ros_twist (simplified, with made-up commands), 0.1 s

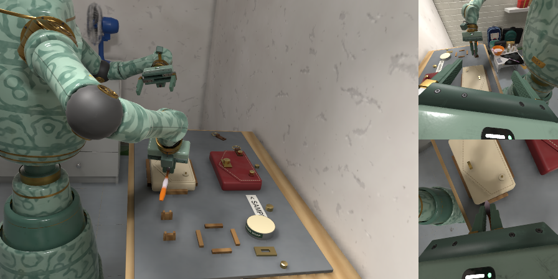R 367 -259 881, 17 45 -88, 93 -37 -1, 11. L 385 42 1030, -34 -89 -31, -87 42 -26, 110. Base. Camera 104 -1114 1396, 37 83 -41, 93 -35 12

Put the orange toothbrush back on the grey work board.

right_twist: {linear: {x: -0.044, y: -0.152, z: -0.061}, angular: {x: -0.01, y: -0.04, z: 0.66}}
right_gripper: {position: 0.000}
left_twist: {linear: {x: 0.000, y: 0.000, z: 0.000}, angular: {x: 0.00, y: 0.00, z: 0.00}}
left_gripper: {position: 0.110}
cmd_vel: {linear: {x: 0.000, y: 0.000}, angular: {z: 0.00}}
